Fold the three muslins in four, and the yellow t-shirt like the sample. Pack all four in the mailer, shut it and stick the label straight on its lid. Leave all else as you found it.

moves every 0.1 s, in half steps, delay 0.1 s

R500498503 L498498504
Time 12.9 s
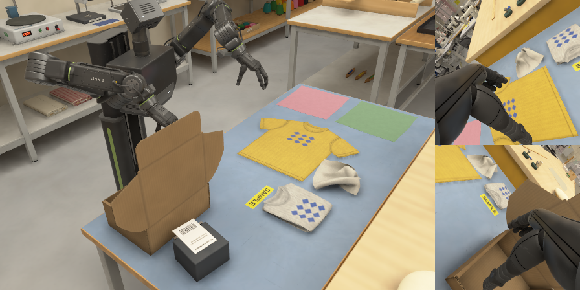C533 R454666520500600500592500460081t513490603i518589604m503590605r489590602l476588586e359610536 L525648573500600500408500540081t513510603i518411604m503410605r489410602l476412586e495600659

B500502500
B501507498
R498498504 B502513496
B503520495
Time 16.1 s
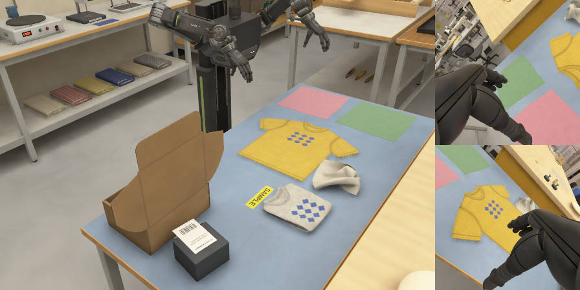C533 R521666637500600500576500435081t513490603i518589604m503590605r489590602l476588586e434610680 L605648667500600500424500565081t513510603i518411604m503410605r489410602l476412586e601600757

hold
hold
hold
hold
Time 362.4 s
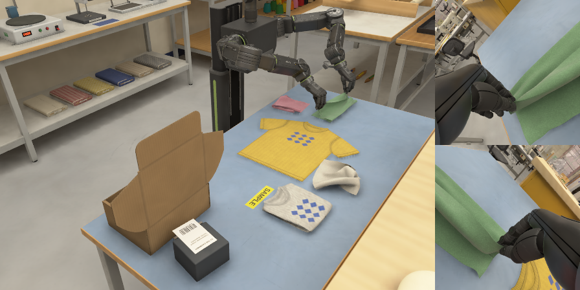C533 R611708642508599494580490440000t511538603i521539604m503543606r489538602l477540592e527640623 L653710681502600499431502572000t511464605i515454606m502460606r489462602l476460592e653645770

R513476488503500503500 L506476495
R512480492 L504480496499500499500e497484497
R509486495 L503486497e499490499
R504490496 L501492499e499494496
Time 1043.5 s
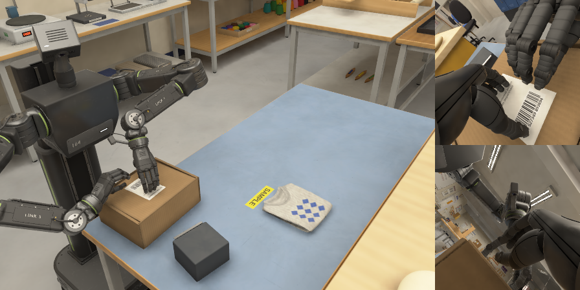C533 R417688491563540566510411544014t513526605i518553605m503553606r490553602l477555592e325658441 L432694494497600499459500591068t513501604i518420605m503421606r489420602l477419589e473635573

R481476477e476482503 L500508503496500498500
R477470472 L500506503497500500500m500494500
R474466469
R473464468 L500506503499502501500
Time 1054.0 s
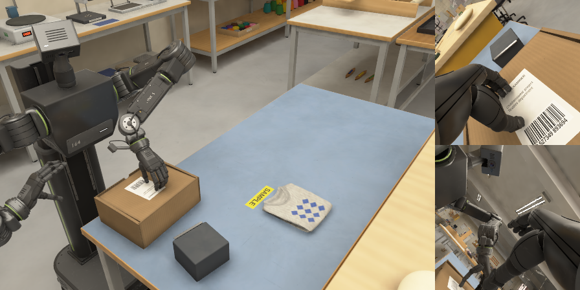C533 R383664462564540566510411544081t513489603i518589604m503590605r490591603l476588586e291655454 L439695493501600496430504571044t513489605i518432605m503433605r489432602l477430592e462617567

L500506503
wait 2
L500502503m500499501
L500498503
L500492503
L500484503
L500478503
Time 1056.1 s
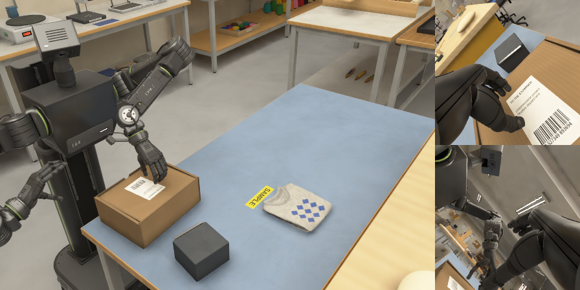C533 R383664462563540566510411544081t513489603i518589604m503590605r490591603l476588586e291655454 L439687493501600496430503571047t513490605i518430605m503431606r489430603l476428592e462613570

L516462520497504497500t500516499i500486500m500484499r500487499l500488495
L523458528497504497500t500514498i500490499m500486499r500488500l500490495e505480550
L527456535497506497500i500493499
L530458541497508497500i500495499r500494500
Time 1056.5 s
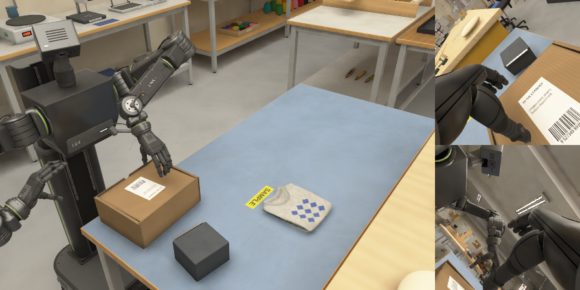C533 R383664462563540566510411544081t513489603i518589604m503590605r490591603l476588586e291655454 L442680497502600494432506573081t513508604i518415605m503412605r489414602l476414587e462611576

L531462545497508494500m500499500
L534468548497508494500
L534472551497508494500
L534476551497508497500
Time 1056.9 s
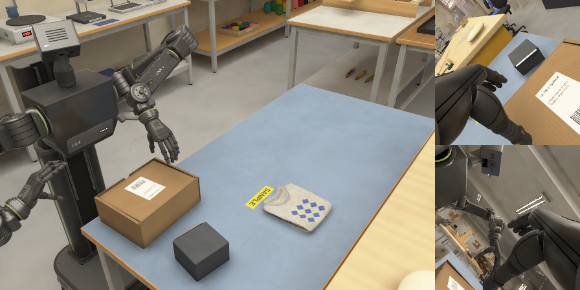C533 R383664462564540566510411544081t513489603i518589604m503590605r490591603l476588586e291655454 L448674504505600492436509576081t513510603i518410604m503410605r489410602l476413586e465610589

L534478553497506497500e507510578
L534480553497506497500
L534480553497506497500
L534482553497506497500
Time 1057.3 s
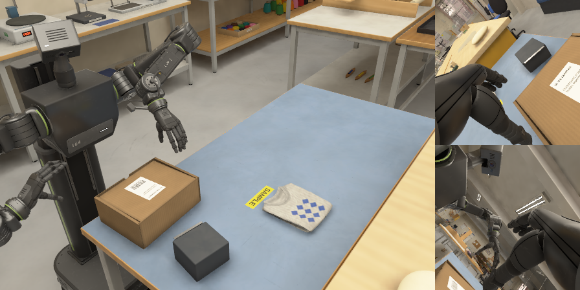C533 R383664462564540566510411544081t513489603i518589604m503590605r490591603l476588586e291655454 L454670513506599490440512579081t513511603i518410604m503410605r489410602l476413586e467612603

L534482553
L535484555500504497500
L534484553500504497500
L531484551499506496500e492532568
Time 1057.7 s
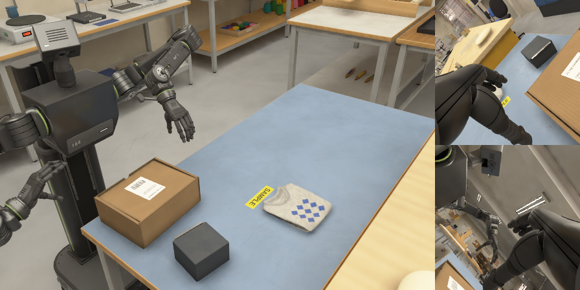C533 R383664462563540566510411544081t513489603i518589604m503590605r490591603l476588586e291655454 L461667523508599488442514580081t513511603i518410604m503410605r489410602l476413586e467617618

L528486548e491530561
L523488539499504499500
L517492530
L509494519
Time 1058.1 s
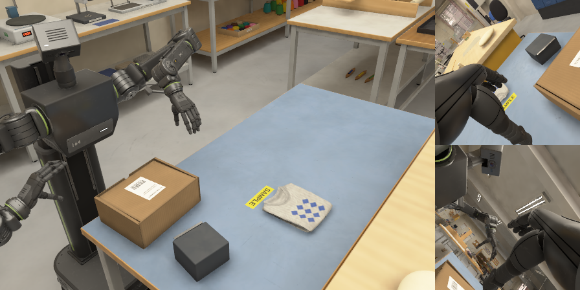C533 R383664462564540566510411544081t513489603i518589604m503590605r490591603l476588586e291654454 L466664530509599487445516582081t513511603i518410604m503410605r489410602l476413586e466623629

hold
L500498503
hold
hold
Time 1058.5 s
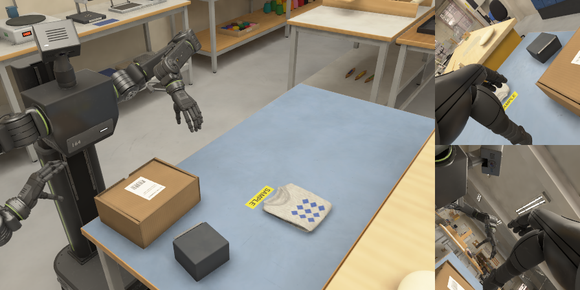C533 R383664462563540566510411544081t513489603i518589604m503590605r490591603l476588586e291654454 L467664532509599487445516582081t513511603i518410604m503410605r489410602l476413586e465625632

hold
hold
hold
hold
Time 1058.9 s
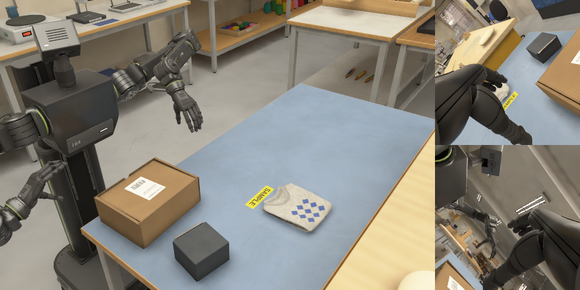C533 R383664462563540566510411544081t513489603i518589604m503590605r490591603l476588586e291654454 L467664532509599487445516582081t513511603i518410604m503410605r489410602l476413586e465625632

hold
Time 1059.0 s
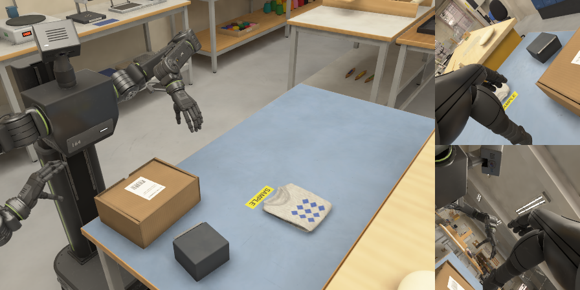C533 R383664462563540566510411544081t513489603i518589604m503590605r490591603l476588586e291654454 L467664532509599487445516582081t513511603i518410604m503410605r489410602l476413586e465625632

hold
hold
hold
hold
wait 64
done
